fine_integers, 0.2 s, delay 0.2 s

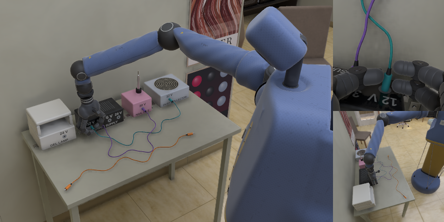R 924 -389 38, -6 -7 -100, 49 87 -9, 12, tips 0 -18 158, 15 16 159, -15 16 160. Base. Camera 80 1024 1257, 26 -78 -56, -95 -32 2
92364,-38887,3790,-7845,-30023,1284,1154,0,-1816,15779,1517,1560,15936,-1517,1617,15955,0,0,0

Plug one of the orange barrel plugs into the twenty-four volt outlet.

92242,-38874,4030,-7845,-30021,1294,2301,0,-2558,15822,1517,2368,16031,-1517,2400,15993,-3,0,1
